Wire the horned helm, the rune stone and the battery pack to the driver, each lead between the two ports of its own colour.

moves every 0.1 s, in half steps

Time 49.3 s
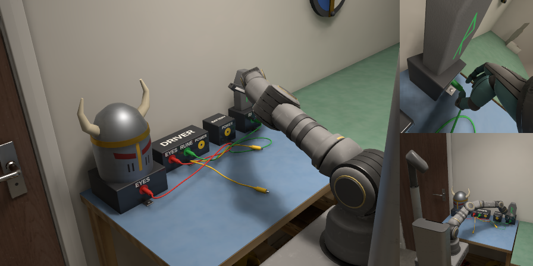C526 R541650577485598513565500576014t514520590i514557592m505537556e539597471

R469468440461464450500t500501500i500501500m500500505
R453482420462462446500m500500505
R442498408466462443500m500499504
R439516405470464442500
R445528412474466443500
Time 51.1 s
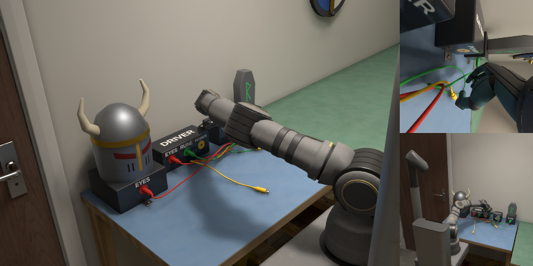C526 R529655548554583488521500598013t514521591i514557592m505536562e521599455

R522504483503472526500e494430450
R525506485504468530500
R523512485502466531500
R520516488500466531500
R519522493499470527500
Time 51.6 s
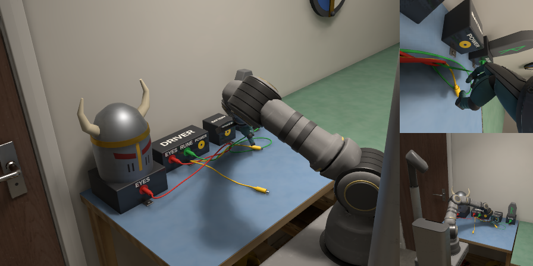C526 R533658545535594500496501600013t514522591i514557592m505536562e524582448

R517526495500476521500
R514528498499486513500
R508526500
R504518501
hold
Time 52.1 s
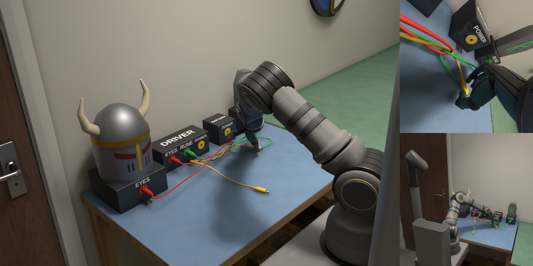C526 R535663545528596503488501599013t514522591i514557592m505536562e531577451

hold
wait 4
R500500500t500505500i500495500
hold
R498500501i501495500
Ri501495500
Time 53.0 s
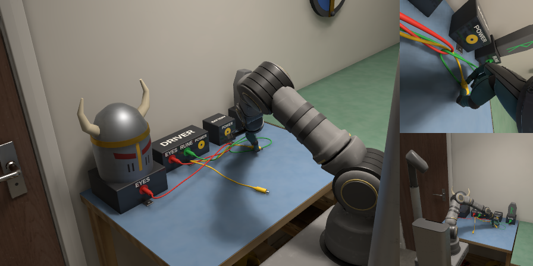C526 R535663545528596503488501599006t514526591i515553592m505536562e531577451

Ri501495500
Rt500502500i500495500
Rt501503500i500499500
Rt501506496i501493495m500500499
Rt502514492i503486490m500500497
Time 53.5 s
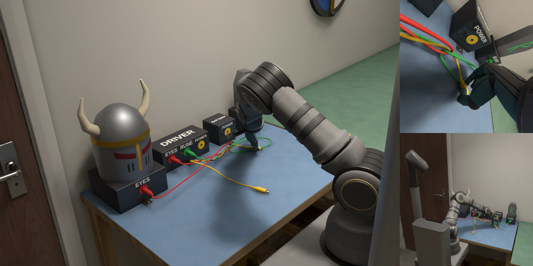C526 R535663545528596503488501599003t515527591i515548592m505536562e531577451

Rt503520487i505481485
Rm500500497
Rt502518490i504482489m500500497
R500496500t501514492i503486492
R500490500t500512493i502489494m500500497
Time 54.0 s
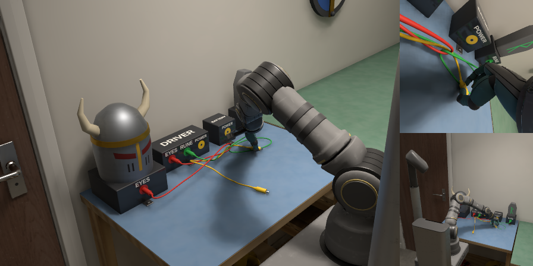C526 R535663545528596503488501599003t515527591i515547592m506536557e531577451

R500486500
R500484500
R500486500m500500498
R500486500
R501486502500498500500
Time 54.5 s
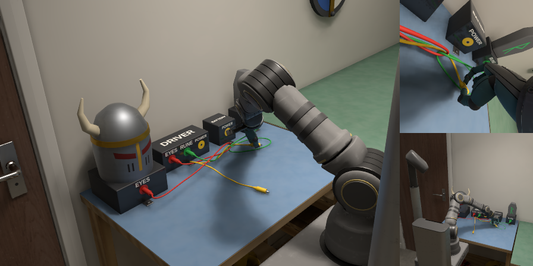C526 R535660545528596503488501599002t514528590i519548592m506536554e531575450

R501486502t502511494m500501499
R501486502498492499500
R498486501495484497500
R498484501495478497500
R500486500495474497500
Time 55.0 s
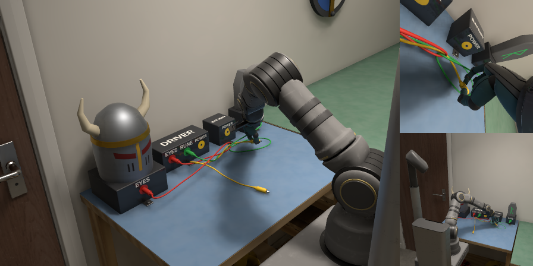C526 R534657545529596504478503598002t514528590i519548592m506537553e535572451

R498486501495472495500t503511494i499488492
R498486501492468494500
R496486501492464494500
R496486501492460494500
R495486504492458492500
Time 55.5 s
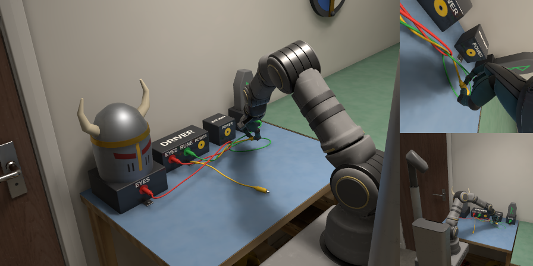C526 R534654545532594507453510588003t514527590i517548592m506537553e544567453

R494486502493458491500
R494488502493460489500
R494486502493460491500
R492488502493458491500
R492490502495458491500
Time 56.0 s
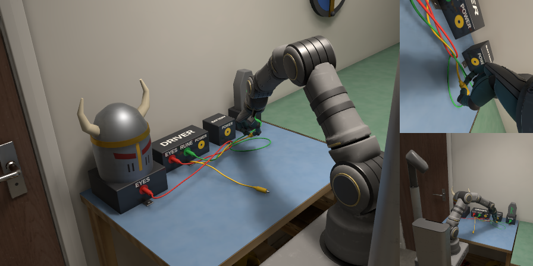C526 R532651546536592513429518568003t515527590i517548592m506537553e553566457

R492490500495458491500
R492490500497458488500
R490490501497458488500
R490494503497458488500
R490494503497460490500
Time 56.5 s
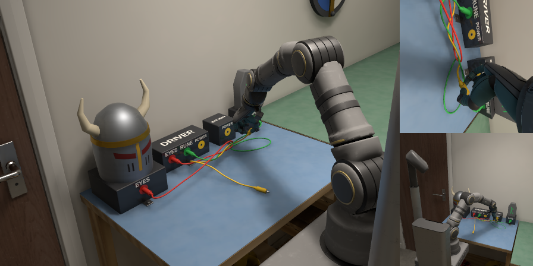C526 R530649547538589523413527541003t515527590i517548592m506537553e558566460

R490494503499460490500
R488494501501458489500
R488496501501458487500
R488496501501458489500t503512494
R488496501501460489500t503515492i501486490
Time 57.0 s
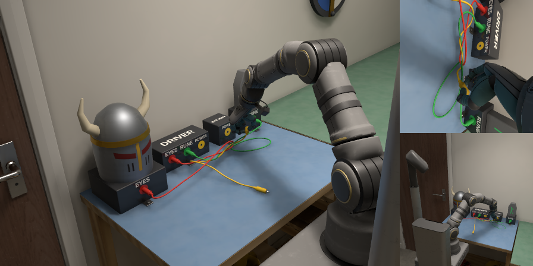C526 R528648547536586536407535512003t516527591i517548592m506537553e560568462

R488498501504462491500t503517491i502484488
R488500503504464491500t503520488i503481485
R488500503504464491500t503522486i504480484
R488498503504464491500t503524483i505479482
R488500501504466491500
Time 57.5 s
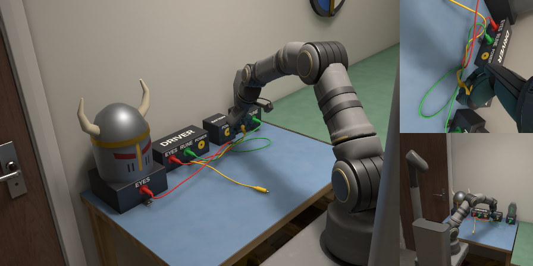C526 R525648548531582548410542486003t517527591i515547592m506537553e562569464

R487500504504468493500t502522485i505480484
R488502503504468493500t501519488i504484488m500501498
R488502503507468494500t500514492i503488492
R490502503507468494500t499512493i502490494
R488502503507468494500
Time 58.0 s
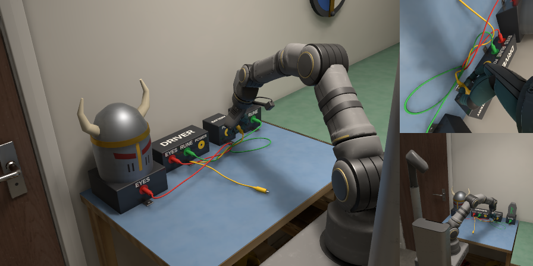C526 R522648549522578558418547467003t518527591i516547592m506538551e562571466

R488502503505470495500
R488502503505470495500
R491502505507472494500i501489493m500500501
R491504505507472496500
R490504503507472496500
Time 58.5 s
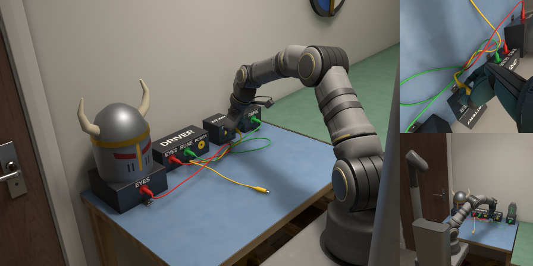C526 R519649551511575566430553452003t517527591i515547592m506538552e563573468

R490504503505476496500
R491502505505480496500
R491504505503484497500
R491504507502488499500
R491504505502492499500
